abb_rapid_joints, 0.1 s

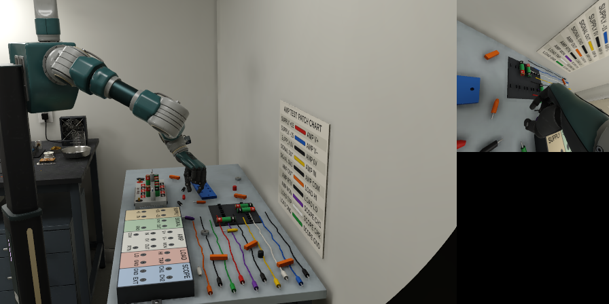R joints 51 51 -88 108 32 -101 123, 426 -271 80, -16 -9 -98, 45 -89 1, 11, tips 15 29 125, 16 65 126, 6 43 74, -10 40 66, -22 39 59. Torso joints 890. Base. Camera -447 -1554 627, 61 75 -26, 78 -63 -1
MoveAbsJ [50.8,51.3,-87.7,107.6,31.8,-101.3,122.7], vmax, fine, tool0;
g_MoveTo 10.8;
Set_thumb [14.7,28.5,124.7];
Set_index [15.6,65.5,125.5];
Set_middle [6.1,43.2,73.9];
Set_ring [-9.6,39.9,65.5];
Set_little [-21.6,39.0,59.2];
Set_torso [890.3];
Set_base [0.0,0.0,0.0];

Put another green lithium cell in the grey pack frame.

MoveAbsJ [49.8,52.8,-84.6,103.2,35.0,-101.1,125.4], vmax, fine, tool0;
Set_thumb [14.9,29.0,124.7];
Set_index [15.5,65.7,125.5];
Set_middle [6.0,43.3,74.1];
Set_ring [-9.6,39.9,64.8];
Set_little [-21.2,39.1,58.3];
